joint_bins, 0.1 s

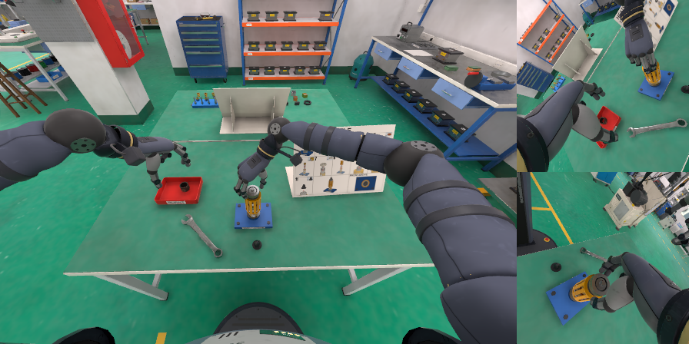R joints 81 18 -93 75 119 -69 -74, 497 19 184, 0 0 -100, -53 85 0, 53, tips 15 12 125, 23 80 125, 7 81 125, -10 40 66, -21 39 60. L joints 87 74 -80 127 78 -62 26, 466 239 309, 0 0 -100, -87 49 0, 80, tips 15 1 125, 24 -94 126, 6 -94 125, -10 -41 67, -21 -39 60. Torso joints 774. Base. Head 0 48. Camera 129 0 684, 67 0 -74, 0 -100 0

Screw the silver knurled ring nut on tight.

129 113 126 107 130 102 90 141 128 128 128 128 128 128 128 128 128 128 128 128 128 128 128 128 128 128 128 128 128 128 214 128 128 128 128 128 128 128 128 128 128 128 128 128 128 128 128 128 128 128 128 128
